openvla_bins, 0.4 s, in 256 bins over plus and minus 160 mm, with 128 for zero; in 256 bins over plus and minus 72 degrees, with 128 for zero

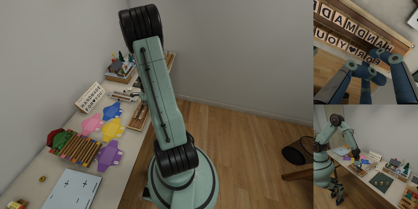R -80 3 865, -8 62 78, 28 -74 61, 26, tips 0 29 102, 14 9 147, -16 9 147. Base. Head -73 51. Camera 728, 0 -64 -77

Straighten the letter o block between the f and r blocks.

128 130 131 128 129 127 20 128 128 128 128 128 128 128 128 128 128 128 128 128 128
